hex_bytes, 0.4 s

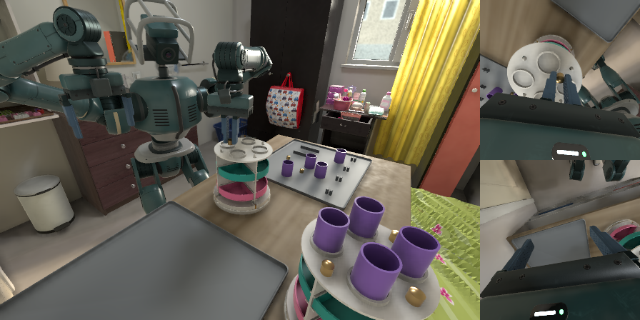R -325 173 506, 0 100 0, 64 0 77, 110. L -23 224 565, 0 100 0, -95 0 33, 15. Base. Camera 1240, 1 46 89, 100 -2 0

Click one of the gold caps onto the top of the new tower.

80080080080080080001087E8E481D80B7F67FFFFF800800800
